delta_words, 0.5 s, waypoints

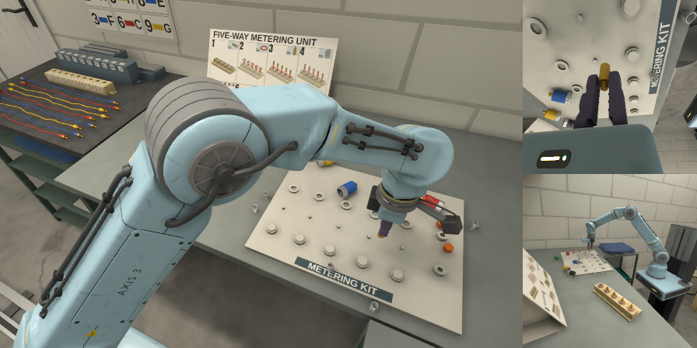R 216 495 335, 2 100 0, -42 1 -91, 13. Base. Camera 599, -4 70 71, 100 5 0

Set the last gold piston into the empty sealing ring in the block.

R left 151 up 3 away 110 tipaway 0 close 2 B500500500
